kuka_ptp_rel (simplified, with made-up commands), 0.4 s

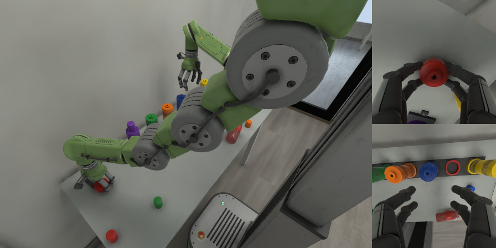R joints 1 -8 72 43 129 137 -140, 532 -197 1004, 1 2 -100, -4 -100 -2, 72, tips 19 -44 147, 18 43 147, -18 44 146, -18 -44 147. L joints 23 32 -3 47 153 90 -27, 535 388 772, 0 0 -100, 92 38 0, 42, tips 19 29 146, 18 -29 146, -18 -26 146, -18 27 145. Torso joints 818. Base. Camera 16 468 1507, 45 -57 -69, -77 -64 2

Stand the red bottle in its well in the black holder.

R: PTP_REL {A1 -0.01, A2 -0.13, A3 0.12, A4 0.07, A5 -0.04, A6 0.06, A7 -0.03}
R: GRIP(72.1)
L: PTP_REL {A1 1.81, A2 -14.59, A3 10.18, A4 18.97, A5 -8.91, A6 19.69, A7 -10.69}
L: GRIP(27.1)
L: SET_ring({ring_x 0.0, ring_y 0.6, ring_z 1.0})
